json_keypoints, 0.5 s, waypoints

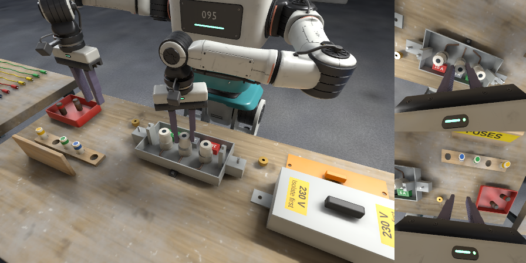R 436 -269 128, 0 0 -100, 4 -100 0, 36. L 423 49 76, 0 0 -100, 52 -85 0, 34. Base. Camera 807 294 521, -65 -34 -68, -45 89 -2
{"right": {"points": [436.2, -269.7, 247.9, 435.2, -241.3, 127.9, 437.4, -297.5, 127.8]}, "left": {"points": [422.8, 48.8, 196.0, 437.0, 25.5, 76.0, 408.6, 71.8, 76.0]}, "base": [0.0, 0.0, 0.000]}

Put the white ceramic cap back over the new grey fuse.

{"right": {"points": [436.5, -269.3, 247.8, 435.4, -241.3, 127.7, 437.5, -297.5, 127.8]}, "left": {"points": [423.6, 48.5, 195.2, 412.8, 29.0, 75.2, 433.9, 68.1, 75.2]}}
